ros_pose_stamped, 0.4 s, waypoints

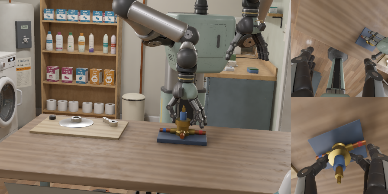R 530 -244 953, 0 0 -100, 62 79 0, 48, tips 0 -34 144, 23 78 145, 0 32 146, -23 77 145. L 517 0 1192, 0 0 -100, 0 -100 0, 126, tips 0 76 145, 23 -74 147, 0 -74 147, -23 -74 147. Base. Camera 1984 -813 1393, -94 27 -22, 27 96 4
right_pose: {position: {x: 0.5296, y: -0.2436, z: 0.9534}, orientation: {x: -0.326, y: -0.946, z: 0.000, w: 0.001}}
right_gripper: {position: 0.0482}
right_thumb: {thumb_x: 0.0000, thumb_y: -0.0340, thumb_z: 0.1444}
right_index: {index_x: 0.0230, index_y: 0.0776, index_z: 0.1454}
right_middle: {middle_x: 0.0000, middle_y: 0.0319, middle_z: 0.1459}
right_ring: {ring_x: -0.0230, ring_y: 0.0772, ring_z: 0.1449}
left_pose: {position: {x: 0.5171, y: 0.0001, z: 1.1924}, orientation: {x: -1.000, y: 0.000, z: 0.001, w: 0.001}}
left_gripper: {position: 0.1261}
left_thumb: {thumb_x: 0.0000, thumb_y: 0.0757, thumb_z: 0.1449}
left_index: {index_x: 0.0230, index_y: -0.0740, index_z: 0.1466}
left_middle: {middle_x: 0.0000, middle_y: -0.0740, middle_z: 0.1466}
left_ring: {ring_x: -0.0230, ring_y: -0.0740, ring_z: 0.1466}
base: {forward: 0.0000, left: 0.0000, turn_left: 0.000}

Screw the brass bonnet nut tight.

right_pose: {position: {x: 0.5305, y: -0.2426, z: 0.9542}, orientation: {x: -0.427, y: -0.904, z: 0.003, w: 0.000}}
right_gripper: {position: 0.0336}
right_thumb: {thumb_x: 0.0000, thumb_y: -0.0028, thumb_z: 0.1343}
right_index: {index_x: 0.0230, index_y: 0.0772, index_z: 0.1455}
right_middle: {middle_x: 0.0000, middle_y: -0.0119, middle_z: 0.1269}
right_ring: {ring_x: -0.0230, ring_y: 0.0773, ring_z: 0.1448}
left_pose: {position: {x: 0.5172, y: 0.0003, z: 1.1923}, orientation: {x: -1.000, y: 0.000, z: 0.001, w: 0.001}}
base: {forward: -0.0001, left: 0.0001, turn_left: 0.000}
